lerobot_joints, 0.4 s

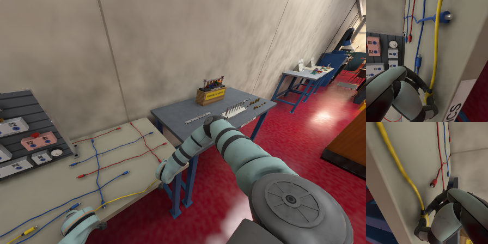R joints 76 48 -115 100 51 -90 116, 481 -295 4, 1 -57 -82, 100 1 0, 3, tips 17 27 91, 15 48 92, 5 37 53. L joints 26 16 -39 93 13 -111 67, 478 185 3, -1 57 -82, -100 -1 0, 3, tips 15 -27 91, 15 -49 92, 6 -38 52. Torso joints 291. Base. Head -38 31. Camera 106 -55 637, 64 -52 -57, -61 -79 5
{"right_j1.pos": 76.4, "right_j2.pos": 48.5, "right_j3.pos": -114.5, "right_j4.pos": 100.0, "right_j5.pos": 51.2, "right_j6.pos": -89.7, "right_j7.pos": 116.1, "right_grip.pos": 4, "right_thumb_x.pos": 16.8, "right_thumb_y.pos": 26.5, "right_thumb_z.pos": 90.9, "right_index_x.pos": 15.4, "right_index_y.pos": 47.7, "right_index_z.pos": 91.8, "right_middle_x.pos": 5.3, "right_middle_y.pos": 37.4, "right_middle_z.pos": 52.9, "left_j1.pos": 25.8, "left_j2.pos": 15.9, "left_j3.pos": -39.1, "left_j4.pos": 93.0, "left_j5.pos": 13.0, "left_j6.pos": -110.8, "left_j7.pos": 66.7, "left_grip.pos": 4, "left_thumb_x.pos": 14.5, "left_thumb_y.pos": -27.3, "left_thumb_z.pos": 90.5, "left_index_x.pos": 15.3, "left_index_y.pos": -48.6, "left_index_z.pos": 92.0, "left_middle_x.pos": 5.6, "left_middle_y.pos": -37.9, "left_middle_z.pos": 52.3, "t1.pos": 290.7, "forward.pos": 0.0, "left.pos": 0.0, "turn_left.pos": 0.0, "pan.pos": -37.6, "tilt.pos": 31.0}

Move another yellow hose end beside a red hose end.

{"right_j1.pos": 76.5, "right_j2.pos": 48.6, "right_j3.pos": -114.4, "right_j4.pos": 100.2, "right_j5.pos": 51.4, "right_j6.pos": -89.9, "right_j7.pos": 116.1, "right_grip.pos": 11, "right_thumb_x.pos": 16.7, "right_thumb_y.pos": 22.3, "right_thumb_z.pos": 91.2, "right_index_x.pos": 15.3, "right_index_y.pos": 52.0, "right_index_z.pos": 91.9, "right_middle_x.pos": 5.3, "right_middle_y.pos": 37.4, "right_middle_z.pos": 52.9, "left_j1.pos": 25.8, "left_j2.pos": 15.6, "left_j3.pos": -38.9, "left_j4.pos": 93.3, "left_j5.pos": 13.0, "left_j6.pos": -111.5, "left_j7.pos": 66.6, "left_grip.pos": 11, "left_thumb_x.pos": 14.5, "left_thumb_y.pos": -23.3, "left_thumb_z.pos": 90.7, "left_index_x.pos": 15.5, "left_index_y.pos": -52.9, "left_index_z.pos": 92.2, "left_middle_x.pos": 5.6, "left_middle_y.pos": -37.4, "left_middle_z.pos": 52.9, "t1.pos": 290.8, "forward.pos": 0.0, "left.pos": -0.1, "turn_left.pos": 0.0, "pan.pos": -37.6, "tilt.pos": 31.0}
